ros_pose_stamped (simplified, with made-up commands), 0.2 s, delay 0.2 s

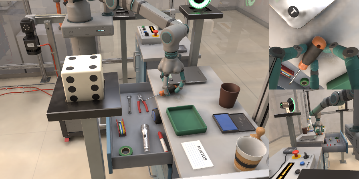R 666 477 166, 7 4 -100, 92 39 8, 40, tips 0 -29 180, 26 16 180, -26 16 181. Camera 1642 194 836, -83 9 -55, 11 99 -1
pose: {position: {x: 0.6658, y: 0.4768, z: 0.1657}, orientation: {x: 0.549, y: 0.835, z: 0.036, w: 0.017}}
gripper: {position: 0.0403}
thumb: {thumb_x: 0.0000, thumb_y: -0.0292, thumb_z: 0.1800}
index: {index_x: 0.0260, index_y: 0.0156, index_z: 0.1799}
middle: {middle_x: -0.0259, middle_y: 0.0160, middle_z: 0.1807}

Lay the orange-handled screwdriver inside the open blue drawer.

pose: {position: {x: 0.6664, y: 0.4774, z: 0.1776}, orientation: {x: 0.549, y: 0.835, z: 0.036, w: 0.018}}
gripper: {position: 0.0154}
thumb: {thumb_x: 0.0000, thumb_y: 0.0010, thumb_z: 0.1612}
index: {index_x: -0.0065, index_y: -0.0055, index_z: 0.1555}
middle: {middle_x: 0.0059, middle_y: -0.0058, middle_z: 0.1574}
